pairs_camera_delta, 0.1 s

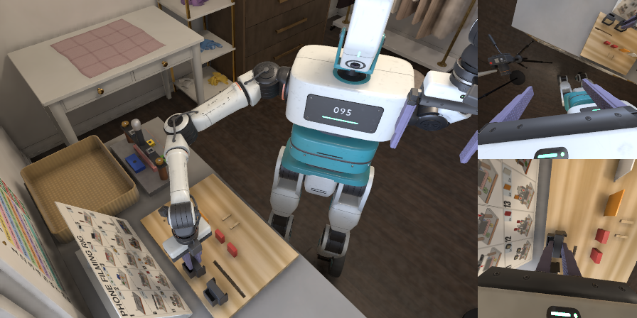R -138 312 1019, 1 67 75, 76 -49 43, 21. L 403 -23 709, 1 67 75, -95 -23 22, 128. Base. Camera 1052, -1 -67 -75

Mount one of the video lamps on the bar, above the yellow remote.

R: position x=+0 y=-4 z=-4 grip=-5 | base forward=+0 left=+0 turn_left=+0.0
